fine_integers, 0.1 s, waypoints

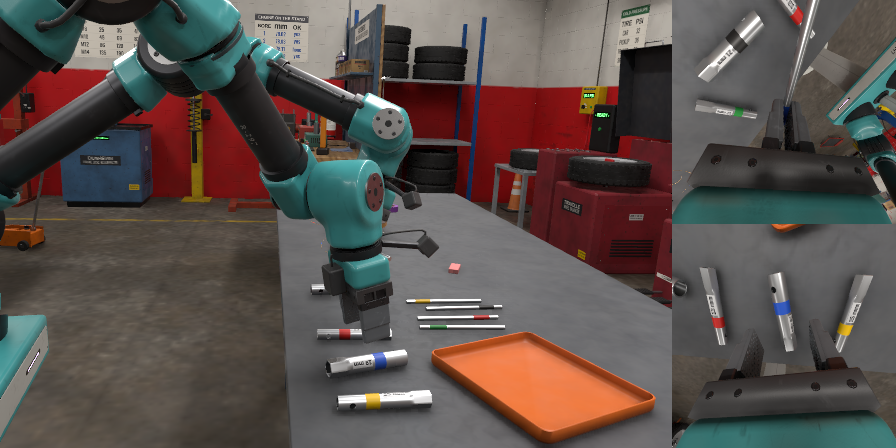R 647 -127 927, 18 3 -98, 13 -99 0, 58. L 678 87 993, -38 -13 -92, -86 -31 40, 7. Camera 414 -835 1233, 25 94 -22, 97 -24 4
64669,-12741,92667,-31076,-1978,-2846,5808,67831,8687,99308,22808,-16026,-3341,698

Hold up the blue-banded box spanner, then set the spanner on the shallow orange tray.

64771,-13351,90300,-29704,-1707,-2460,3108,67861,8724,99323,22803,-16036,-3331,0
